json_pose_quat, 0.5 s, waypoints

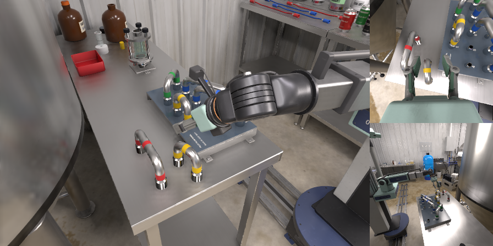R 679 -257 160, 17 -72 -68, -97 -22 0, 52. Base. Camera 910 164 556, -36 -68 -64, -87 48 -2
{"arm": {"position": [0.679, -0.257, 0.160], "rotation": [0.250, 0.716, -0.570, 0.315], "gripper": 0.052}, "base": [0.000, 0.000, 0.000]}

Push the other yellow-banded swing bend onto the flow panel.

{"arm": {"position": [0.690, -0.233, 0.084], "rotation": [0.245, 0.724, -0.563, 0.315]}}
